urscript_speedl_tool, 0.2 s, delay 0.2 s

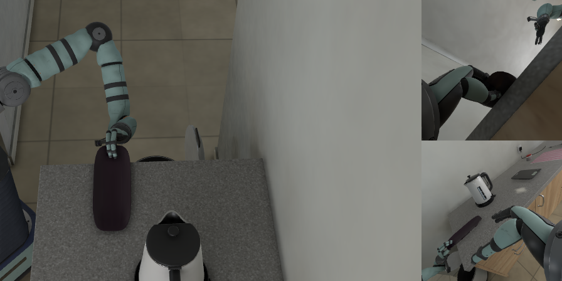R -458 1205 752, 62 43 66, 62 25 -75, 81, tips 13 -10 103, 18 89 104, 3 90 105. L -169 1400 978, 11 -1 -99, 12 99 1, 0, tips 15 -33 104, 20 -45 103, 7 -43 105. Camera 2316, 6 80 60, 100 -7 0

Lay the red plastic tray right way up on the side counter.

speedl(in_tool([0.000, -0.002, -0.001, 0.00, 0.00, 0.00]), a=5) # right
rq_move(0) # right
set_thumb([0.000, 0.000, 0.000]) # right
set_index([0.000, 0.000, 0.000]) # right
set_middle([0.000, 0.000, 0.000]) # right
speedl(in_tool([0.000, 0.000, 0.000, 0.00, 0.00, 0.00]), a=5) # left
rq_move(255) # left
set_thumb([0.000, 0.000, 0.000]) # left
set_index([0.003, 0.008, -0.008]) # left
set_middle([0.000, -0.012, 0.006]) # left
